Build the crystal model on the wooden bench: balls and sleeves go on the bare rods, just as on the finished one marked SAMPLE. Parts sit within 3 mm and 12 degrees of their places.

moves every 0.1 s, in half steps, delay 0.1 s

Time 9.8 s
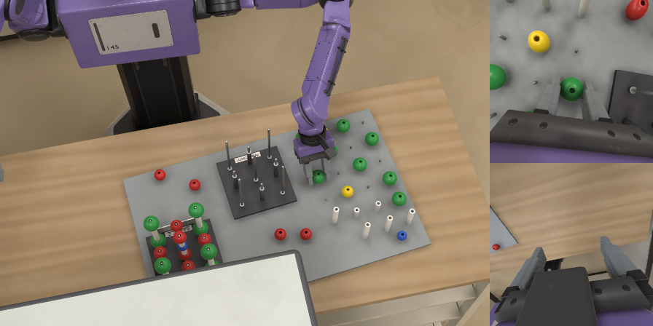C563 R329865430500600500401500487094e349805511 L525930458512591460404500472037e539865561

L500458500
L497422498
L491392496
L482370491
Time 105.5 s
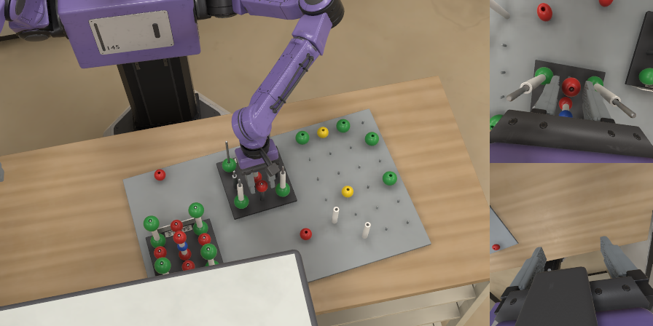C563 R329865430500600500401500487094e349805511 L489911444508596473404500471040e527844530

L500456500
L501422498
L502390497
L521396481504500501500
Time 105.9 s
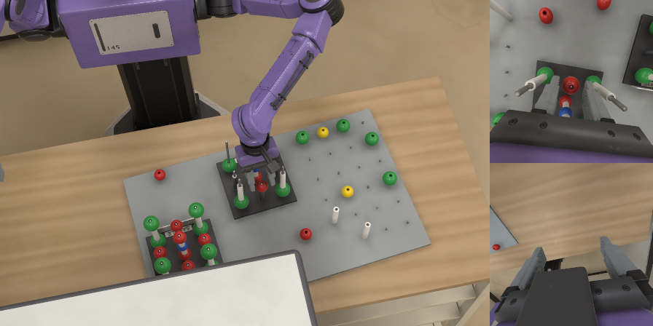C563 R330865430500600500401500487094e349805511 L489906444508596473404500471040e526842531

L551434453509500501500
L578488428512500504500
L593532414514500505500
L595562411514500505500
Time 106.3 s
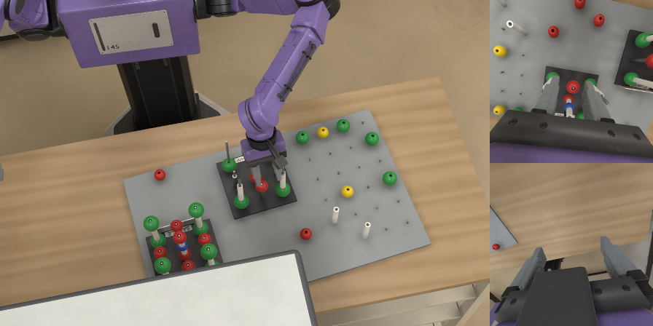C563 R329865430500600500401500487094e349805511 L494894439507597476404500471040e523838529

L591580416512500504500
L582596426510500503500
L572610436509500501500
L555614451
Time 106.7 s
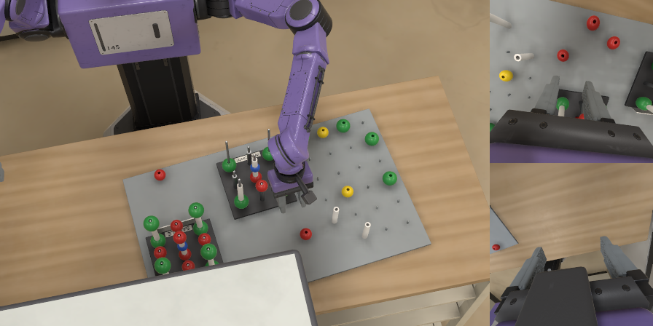C563 R329865430500600500401500487094e349805511 L508904426504599484404499471040e518843517

L535606469
L519580484
L508548493
L503522500
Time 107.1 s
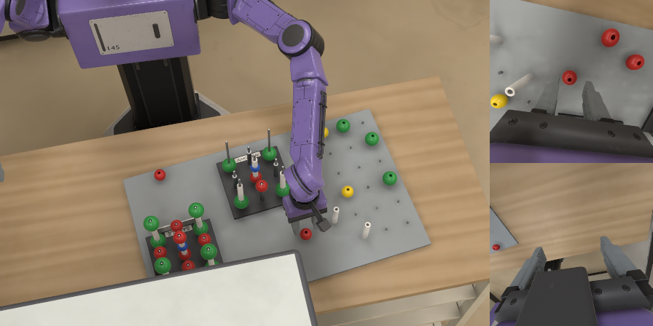C563 R330865430500600500401500487094e349805511 L515920419504599487404500471040e514853510

L500508500
L500504500500500500500
hold
L500500500
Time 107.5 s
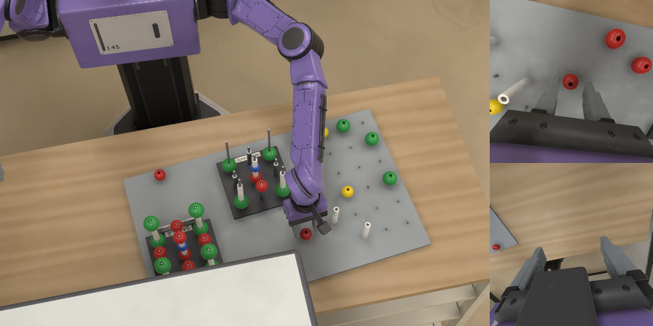C563 R329865430500600500401500487094e349805511 L516923419504599486404500471040e514854509

hold
L500510500
L500528500
L503544500
